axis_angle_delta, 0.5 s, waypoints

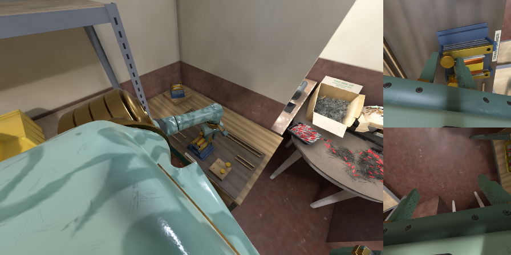R 371 -187 1086, 0 -1 -100, 0 100 -1, 110. L 397 422 925, 0 -1 -100, -99 15 0, 33. Base. Head 60 48. Camera 63 68 1548, 34 58 -74, 86 -51 0

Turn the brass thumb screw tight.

left position: 0.0 0.0 0.0; rotation: 0.00 0.03 -1.00 8.3; gripper: 0.0
base: 0.0 0.0 0.0
head: -0.1 0.0
